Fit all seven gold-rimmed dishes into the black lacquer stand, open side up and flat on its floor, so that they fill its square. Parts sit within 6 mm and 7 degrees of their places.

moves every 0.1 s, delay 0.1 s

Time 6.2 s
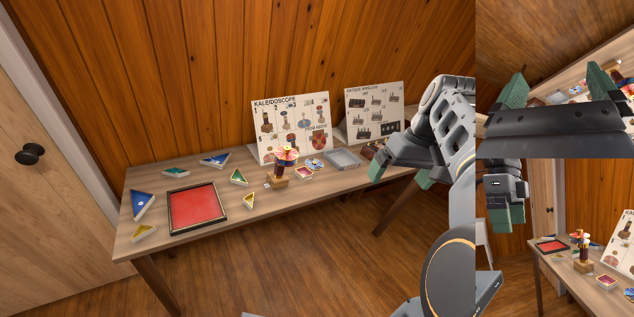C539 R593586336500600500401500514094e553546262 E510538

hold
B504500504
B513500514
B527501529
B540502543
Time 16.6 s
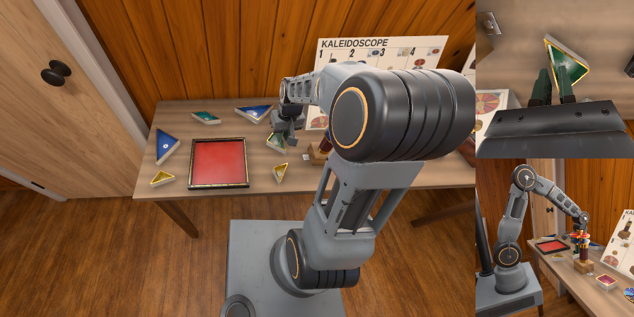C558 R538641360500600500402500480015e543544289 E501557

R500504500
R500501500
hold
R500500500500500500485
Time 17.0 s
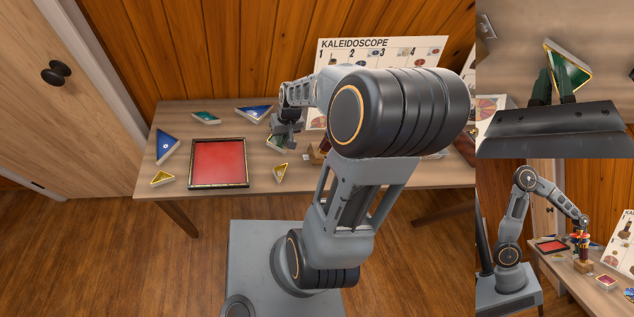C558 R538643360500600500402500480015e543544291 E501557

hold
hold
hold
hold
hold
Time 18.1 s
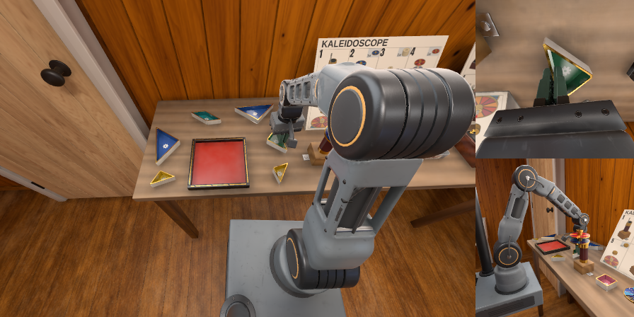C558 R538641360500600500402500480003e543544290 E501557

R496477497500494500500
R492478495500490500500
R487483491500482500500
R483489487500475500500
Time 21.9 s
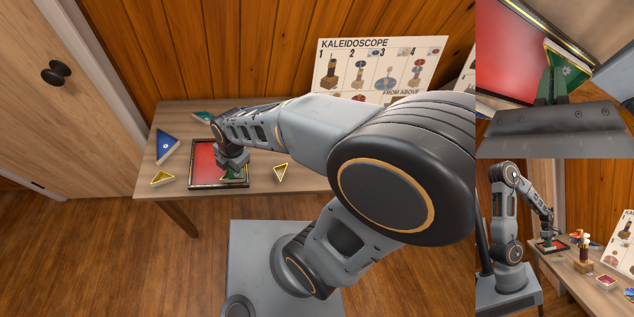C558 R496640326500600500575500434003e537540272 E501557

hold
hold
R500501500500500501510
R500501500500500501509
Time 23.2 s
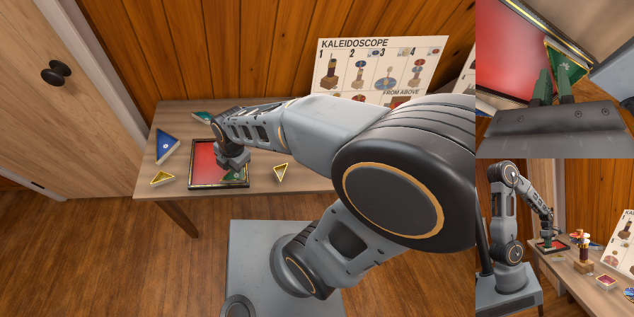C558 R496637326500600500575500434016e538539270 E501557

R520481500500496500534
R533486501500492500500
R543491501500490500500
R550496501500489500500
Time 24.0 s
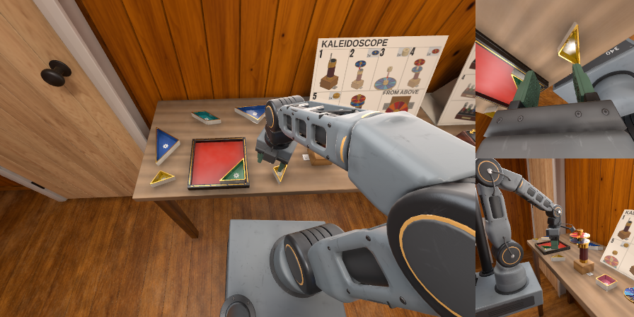C558 R527630328499600500589500455054e546539256 E501557

R516510500500496499500
R507509501
R503507501
hold
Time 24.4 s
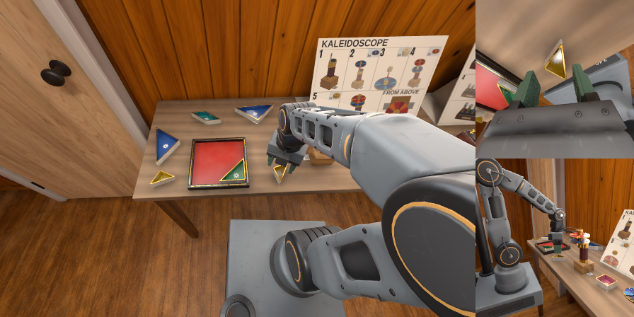C558 R533634328500600500591500459054e545539256 E501557

R500501500
hold
hold
R499506499
R498513499500501500500
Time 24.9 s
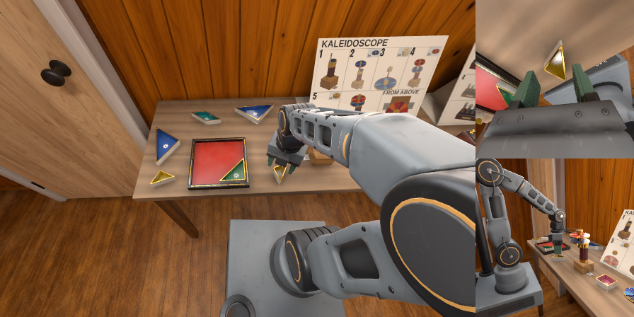C558 R533635328500600500591500459054e545539257 E501557

R498517500
R499516500
R500513500
R501509500
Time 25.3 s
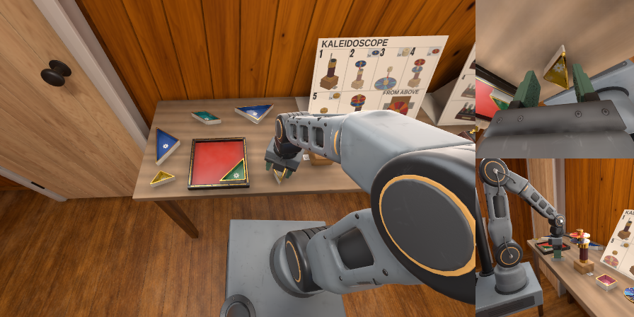C558 R533641328500600500591500458054e544539261 E501557

R501505500
hold
hold
R500499500500500500460
R500499500500500500460
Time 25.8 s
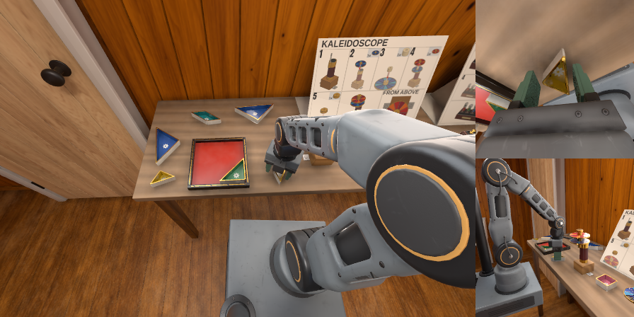C558 R533643328500600500591500458054e544539263 E501557

R500500500500500500460
hold
hold
R500500500500500500460
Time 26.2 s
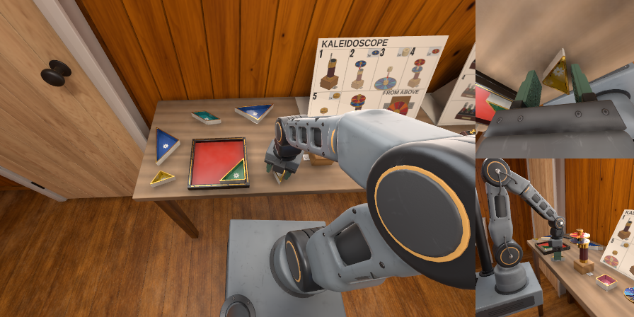C558 R533643328500600500591500458045e544539263 E501557

R500500500500500500462
hold
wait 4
R500496500
R500492500
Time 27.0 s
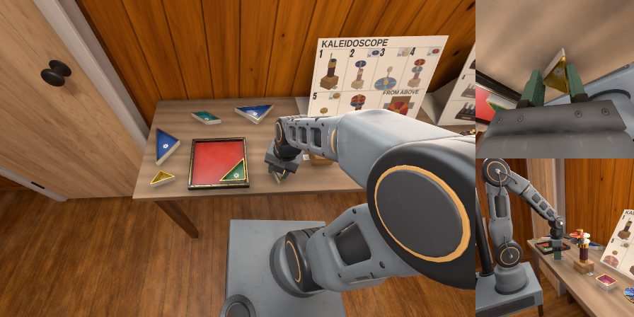C558 R533643327500600500591500458037e544539263 E501557

R499485501
R497479502500499500500
R492476505500497500500
R486477509500494500500
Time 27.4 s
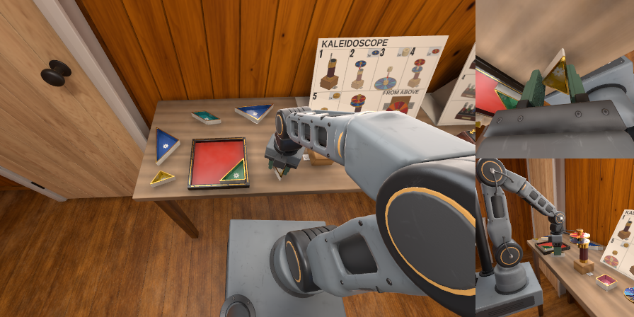C558 R532636328500600500591500460037e545539259 E501557

R476482516500489500500
R467488522500486500500
R459494527500483501500
R456497528500481501500
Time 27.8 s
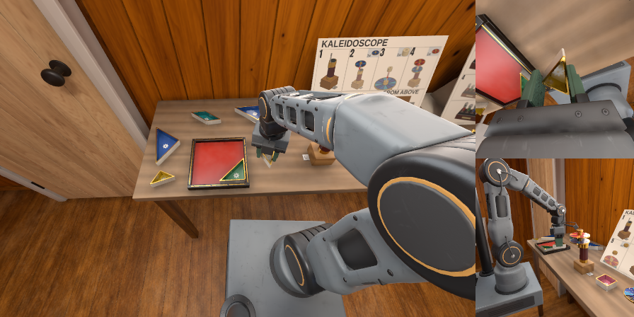C558 R520629335501600500597499476037e544539263 E501557

R458500527500482501500
R463503524500485501500
R473506518500489501500
R483508512501492500500
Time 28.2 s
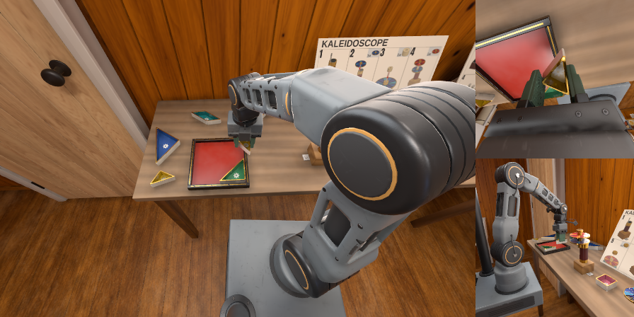C558 R503629346500600499600500500037e537540277 E501557

R491507506501496500500
R496505502
R499503501
hold
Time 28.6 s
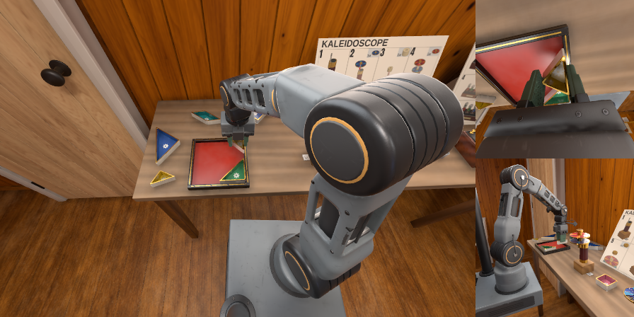C558 R499632348500600500600500506037e534542281 E501557

R501500500
hold
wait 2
R500501500
R499503500
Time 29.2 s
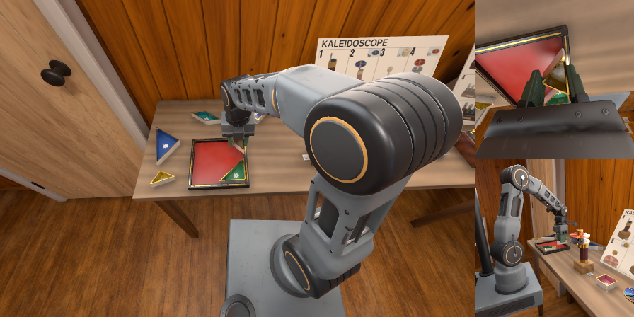C558 R499632348500600500600500505037e534542282 E501557

R498505500
R499506500
R500506500
R500505500
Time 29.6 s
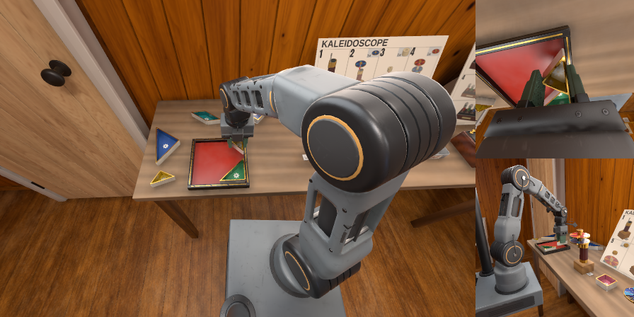C558 R499634348500600500600500505037e534542283 E501557

R500505500
R500506500
R500506501
R500505501
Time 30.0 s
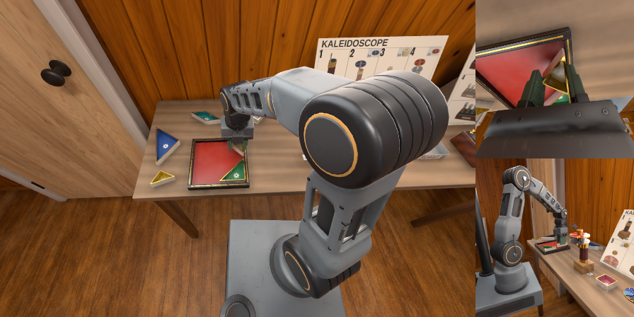C558 R499637348500600500600500505037e533542284 E501557

R500505500
R500505499
R500506500
R500506500
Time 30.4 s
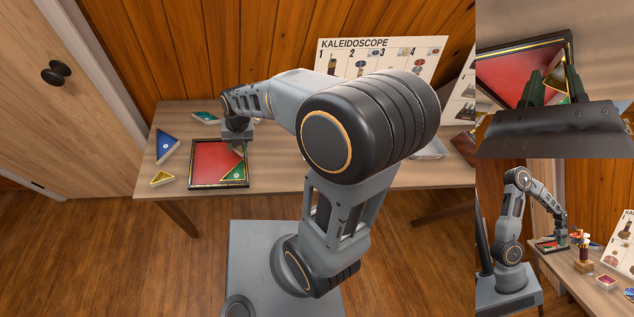C558 R499639348500600500600500505037e533543285 E501557

R500505500
R500503500
hold
hold
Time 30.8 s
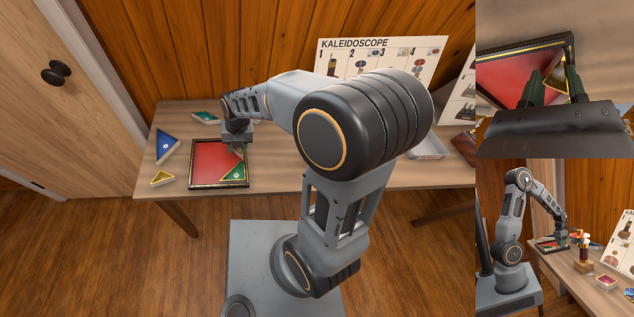C558 R499641348500600500600500505037e532543286 E501557

R500501500500499500510
hold
hold
hold
hold
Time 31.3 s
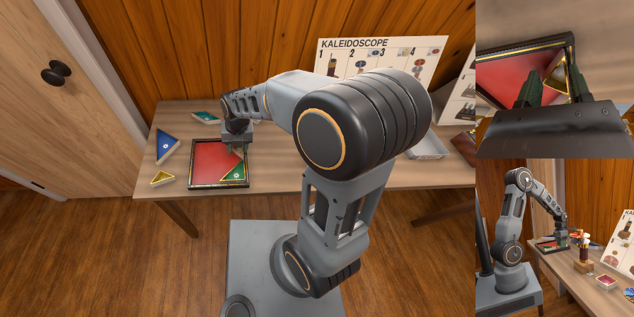C558 R499641348500600500600500506047e532543286 E501557

hold
R500496500
R500491500500501500507
R499485499
R495481498500503500500
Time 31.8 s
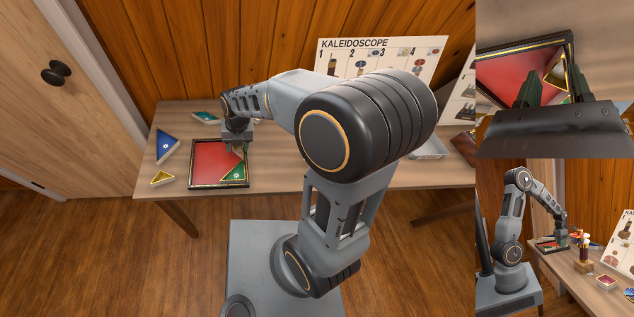C558 R499639348500600500600500505047e532543285 E501557

R487480495500508500500
R477482491500513500500
R465487486500519500500
R456493482500525500500
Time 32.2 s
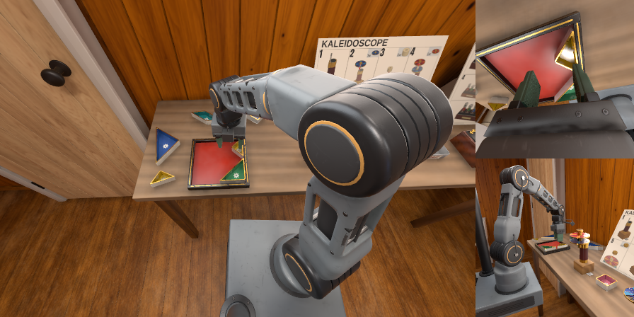C558 R491631345500600500600500491054e533542281 E501557

R451497479500528500500
R449499479500530501500
R448499479500530501500
R448499478500530500500
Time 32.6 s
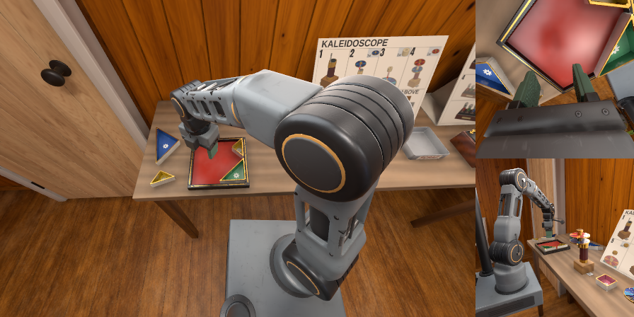C558 R470629335500600500587500451054e527543281 E501557

R448499478500530500500
R449500479500530501500
R454502481500527501500
R460505484500523501500
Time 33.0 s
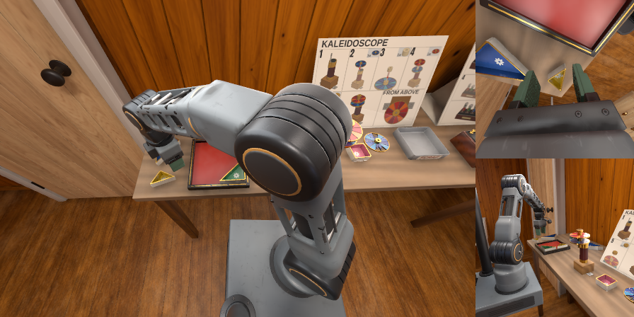C558 R449629325500600500558500418054e516547282 E501557

R472509489500516501500
R483511494500510500500
R492509497500505500500
R497506499
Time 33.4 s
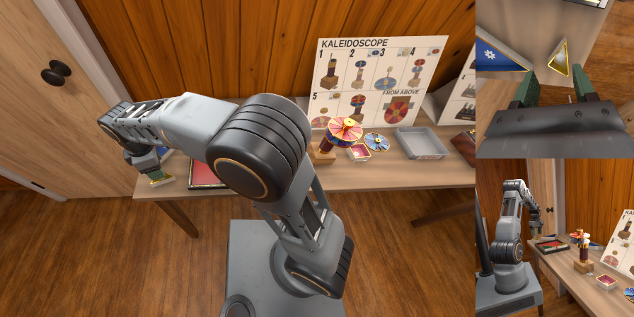C558 R438633321501600500539500408054e508551283 E501557

R500503499
hold
hold
hold
R502505500
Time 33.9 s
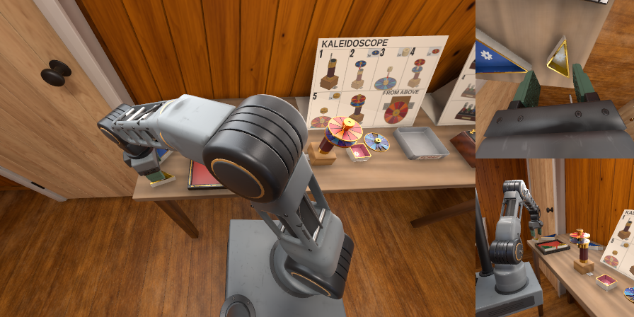C558 R438634320500600500539500408054e507551283 E501557

R503510499
R504512498
R504512498500501500500
R502513498
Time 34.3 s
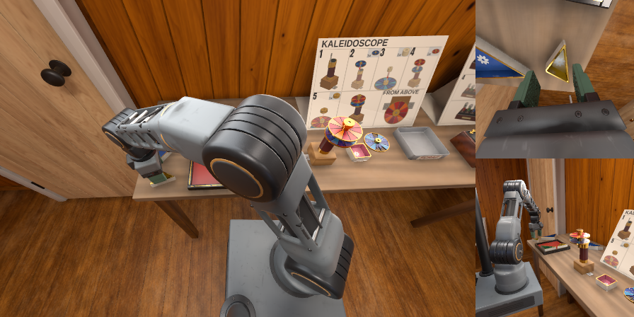C558 R439637320500600500539500408054e507551283 E501557

R501513499
R500510500
R500506501
hold
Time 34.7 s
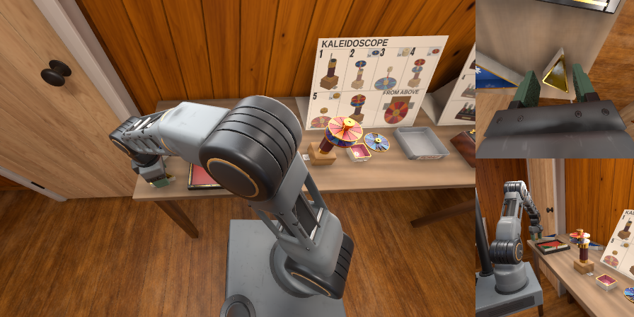C558 R440643319500600500538500407054e505552284 E501557

hold
R500500500500500500460
R500500500500500500460
R500500500500500500460
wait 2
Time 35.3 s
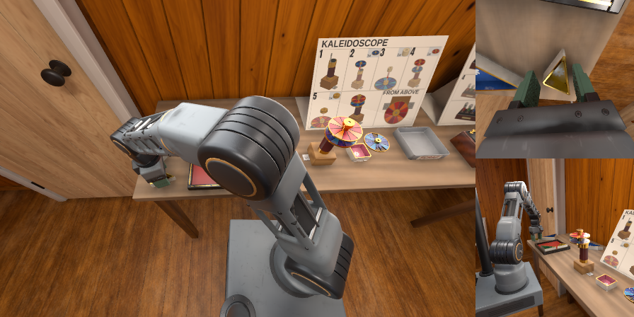C558 R439643320500600500538500407054e505553284 E501557

R500499500500500500460
R500499500500500500462
hold
hold
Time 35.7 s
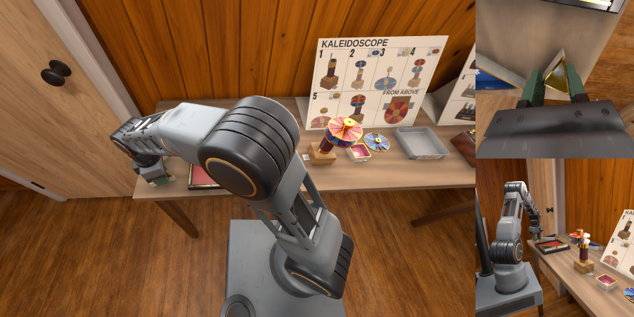C558 R439643320500600500538500407037e505553284 E501557

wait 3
R501496500
R501491500
R502483500
R504478501
R511475502500502500500
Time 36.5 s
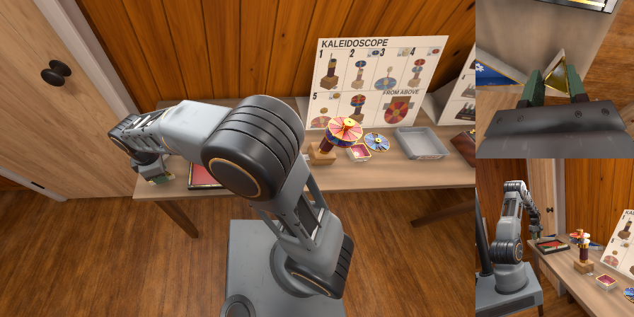C558 R440639320500600500538500407037e507551283 E501557

R521477504500505500500
R535483507500508500500
R547490510500510500500
R554494512500511500500
